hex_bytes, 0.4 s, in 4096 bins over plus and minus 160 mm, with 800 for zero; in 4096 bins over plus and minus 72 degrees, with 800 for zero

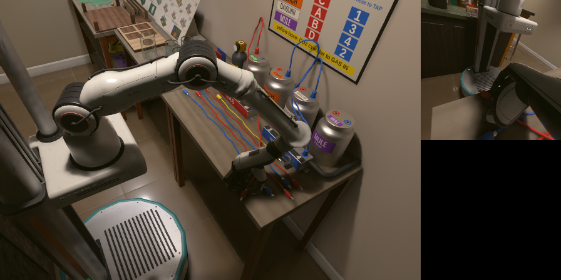R 139 868 562, -7 94 -33, -98 0 21, 12, tips 25 43 154, 25 91 156, 9 62 105, -14 57 94, -31 55 85. Base. Camera 866, 2 72 69, 100 -2 0

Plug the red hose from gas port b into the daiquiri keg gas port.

8158028037DA7FA83EE7B800800800800800800800800800800800800800800800800800800
